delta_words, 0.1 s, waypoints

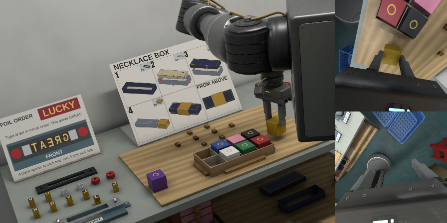R 819 452 1356, 0 100 0, 99 0 -15, 110. L 225 757 1510, 0 100 0, -63 0 78, 44. Base. Camera 832, -6 41 91, 99 16 0

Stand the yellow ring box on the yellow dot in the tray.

R right 0 L left 57 up 54 near 24 ccw 1 close 2 B500500499
